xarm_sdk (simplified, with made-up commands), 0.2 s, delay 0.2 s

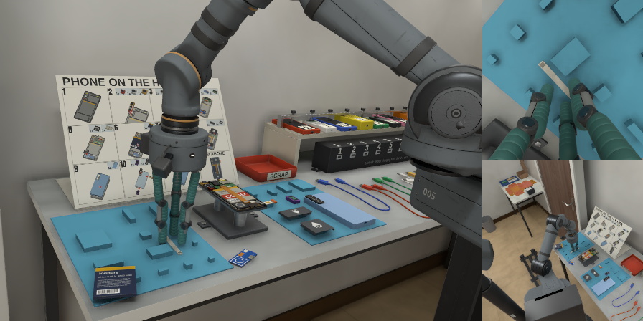R 509 -249 18, 1 -1 -100, 96 27 1, 24. Base. Camera 647 439 390, -34 -89 -30, -94 32 10
arm.set_servo_cartesian([508.5, -248.9, 18.5, 179.6, 0.5, 105.6])
arm.set_gripper_position(162)
base.move(0.0, 0.0, 0.0)

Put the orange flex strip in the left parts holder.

arm.set_servo_cartesian([467.6, -269.1, 57.4, 179.5, 0.6, 105.2])
arm.set_gripper_position(195)
base.move(0.2, 0.0, 0.0)
